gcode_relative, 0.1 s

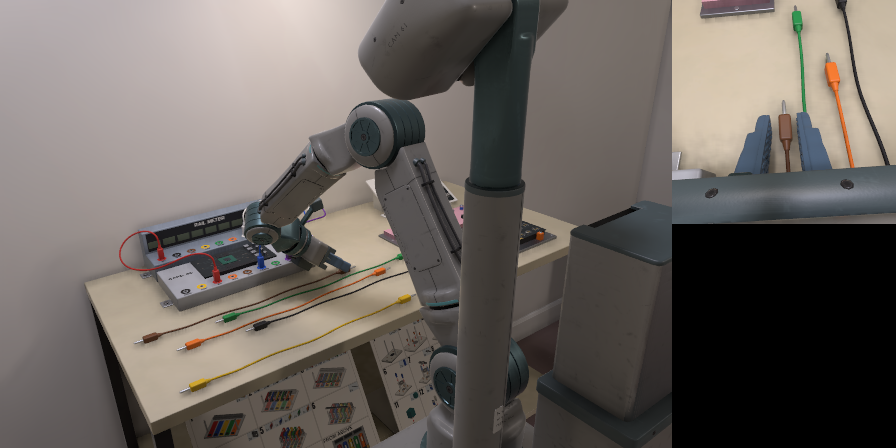R 514 -56 25, -1 -77 -64, -100 1 1, 22. Base. Camera -393 517 570, 78 -49 -39, -55 -84 -5

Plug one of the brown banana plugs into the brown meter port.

G4 P0
